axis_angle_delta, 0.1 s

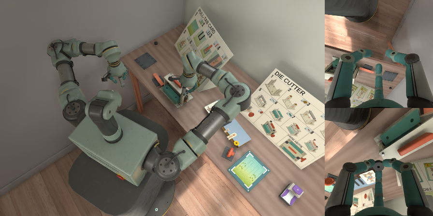R 495 -79 161, -1 -1 -100, 100 5 -1, 21, tips 0 -19 146, 16 9 145, -17 9 146. L 348 256 200, 0 0 -100, -45 89 0, 38, tips 0 27 147, 23 -13 147, -24 -14 146. Base. Camera -119 -293 1110, 42 25 -87, 50 -87 -1

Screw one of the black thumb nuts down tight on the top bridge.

right position: 0.3 1.8 -0.5; rotation: 0.16 -0.06 0.98 3.7; gripper: 0.6; thumb: 0.0 1.0 -0.4; index: -0.9 -0.7 -0.5; middle: 1.2 -0.7 -0.6
left position: 0.0 0.0 0.0; rotation: -0.10 0.99 0.03 0.1; gripper: 3.9; thumb: 0.0 0.0 0.0; index: 0.0 0.0 0.0; middle: 0.0 0.0 0.0
base: 0.0 0.0 0.0
